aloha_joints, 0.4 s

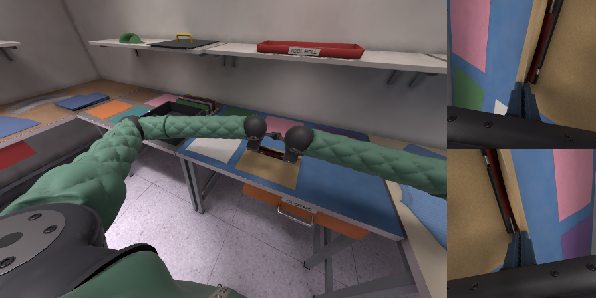R joints 80 36 -88 124 45 -92 -1, 711 -35 808, 59 -3 -81, 81 -4 59, 2. L joints 71 45 -77 127 43 -88 -15, 718 114 810, 59 -2 -81, -81 4 -59, 2. Torso joints 501. Base. Camera 140 35 1268, 69 31 -66, 41 -91 0
[1.236, 0.785, -1.337, 2.210, 0.753, -1.544, -0.266, 0.02, 1.397, 0.621, -1.527, 2.163, 0.781, -1.601, -0.010, 0.02, 0.501, 0.000, 0.000, 0.000]

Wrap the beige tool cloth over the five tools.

[1.209, 0.804, -1.357, 2.271, 0.623, -1.533, -0.219, 0.05, 1.399, 0.624, -1.574, 2.218, 0.660, -1.616, 0.050, 0.00, 0.500, 0.000, 0.000, 0.000]
